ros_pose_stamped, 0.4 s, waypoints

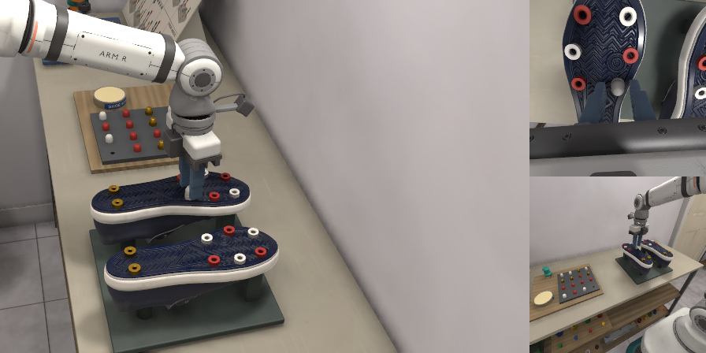R 516 25 940, 0 0 -100, 20 -98 0, 28. Base. Camera 281 -868 1663, 30 74 -60, 95 -31 10
pose: {position: {x: 0.5163, y: 0.0249, z: 0.9399}, orientation: {x: 0.995, y: 0.098, z: 0.002, w: 0.002}}
gripper: {position: 0.0282}
base: {forward: 0.0000, left: 0.0000, turn_left: 0.000}

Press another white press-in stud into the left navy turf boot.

pose: {position: {x: 0.5123, y: 0.0445, z: 0.9659}, orientation: {x: 0.995, y: 0.098, z: 0.001, w: 0.002}}
